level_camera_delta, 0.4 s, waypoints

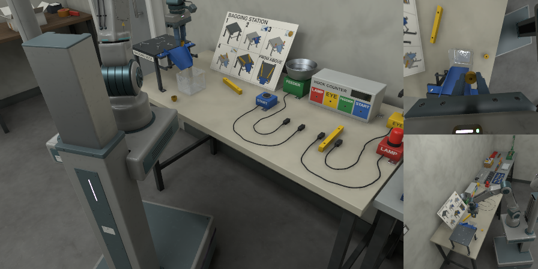R -120 434 1299, 0 100 1, -59 1 -81, 24. Base. Camera 684, -4 58 81, 100 7 0

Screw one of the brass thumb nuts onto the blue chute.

R509503569500432500476 B500500500
